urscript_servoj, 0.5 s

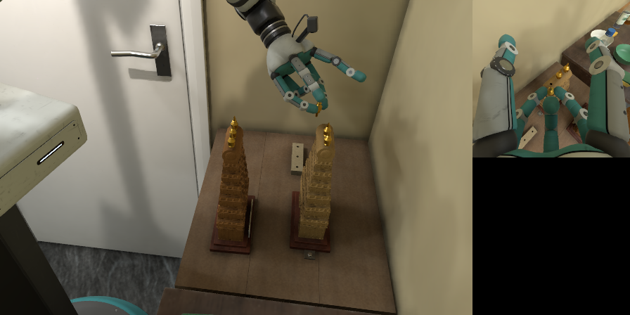R joints -67 53 76 120 -73 88, 499 493 305, 73 -40 -55, -68 -32 -66, 68, tips 0 -93 146, 86 -28 147, 8 9 147, 12 -17 93, -13 -4 147. Torso joints 781. Base. Camera 623 -163 753, -31 67 -67, 91 42 0
servoj([-1.1629, 0.9204, 1.3303, 2.0982, -1.2806, 1.5434])
rq_move(145)
set_thumb([0.000, -0.093, 0.146])
set_index([0.086, -0.028, 0.147])
set_middle([0.008, 0.009, 0.147])
set_ring([0.012, -0.017, 0.093])
set_little([-0.013, -0.004, 0.147])
set_torso([0.781])
set_base([0.000, 0.000, 0.0000])

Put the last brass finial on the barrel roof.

servoj([-1.1293, 0.8777, 1.4140, 2.0431, -1.1861, 1.6604])
rq_move(168)
set_index([0.085, -0.028, 0.147])
set_middle([0.000, 0.002, 0.141])
set_little([-0.005, 0.001, 0.143])
set_base([0.000, 0.000, 0.0001])
